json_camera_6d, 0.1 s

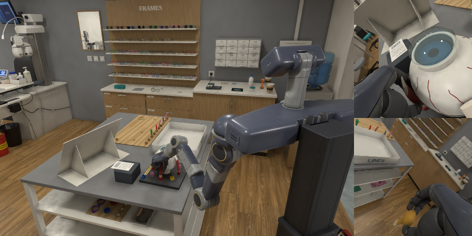R 510 47 1344, -2 86 50, -26 -49 83, 27, tips 15 23 125, 24 65 125, 6 65 126, -10 42 58, -22 41 52. L -91 287 1315, 1 90 44, 95 13 -28, 14, tips 15 -32 124, 24 -60 126, 6 -61 125, -10 -43 57, -22 -42 51. Base. Camera 1688, -2 -93 -38
{"right": {"position": [0.510, 0.047, 1.344], "rotation": [-0.965, 0.116, -0.235, -0.261, -0.490, 0.832], "gripper": 0.027, "thumb": [0.015, 0.023, 0.125], "index": [0.024, 0.065, 0.125], "middle": [0.006, 0.065, 0.126], "ring": [-0.010, 0.042, 0.058], "little": [-0.022, 0.041, 0.052]}, "left": {"position": [-0.091, 0.287, 1.315], "rotation": [0.310, -0.419, 0.853, 0.951, 0.125, -0.284], "gripper": 0.014, "thumb": [0.015, -0.032, 0.124], "index": [0.024, -0.060, 0.126], "middle": [0.006, -0.061, 0.125], "ring": [-0.010, -0.043, 0.057], "little": [-0.022, -0.042, 0.051]}, "base": [0.000, 0.000, 0.000]}

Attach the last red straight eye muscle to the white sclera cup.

{"right": {"position": [0.510, 0.047, 1.344], "rotation": [-0.965, 0.116, -0.235, -0.261, -0.490, 0.832], "gripper": 0.011, "thumb": [0.015, 0.031, 0.123], "index": [0.023, 0.063, 0.125], "middle": [0.006, 0.060, 0.124], "ring": [-0.011, 0.042, 0.057], "little": [-0.021, 0.041, 0.053]}, "left": {"position": [-0.090, 0.292, 1.318], "rotation": [0.310, -0.419, 0.853, 0.951, 0.125, -0.284], "gripper": 0.000, "thumb": [0.016, -0.040, 0.123], "index": [0.023, -0.056, 0.125], "middle": [0.006, -0.057, 0.123], "ring": [-0.011, -0.043, 0.057], "little": [-0.022, -0.042, 0.051]}, "base": [0.000, 0.000, 0.000]}
